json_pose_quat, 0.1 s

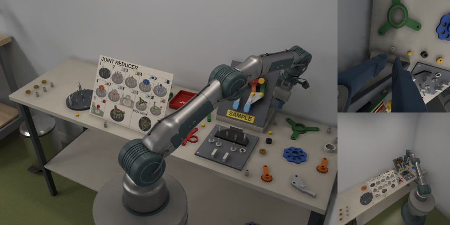R 747 -142 970, -4 18 -98, -98 -20 0, 17. Base. Camera -535 -681 1911, 59 56 -59, 66 -75 -5
{"arm": {"position": [0.747, -0.142, 0.970], "rotation": [0.056, -0.771, 0.630, 0.072], "gripper": 0.017}, "base": [0.000, 0.000, 0.000]}

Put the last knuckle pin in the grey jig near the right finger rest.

{"arm": {"position": [0.748, -0.142, 0.932], "rotation": [0.057, -0.771, 0.630, 0.068]}}
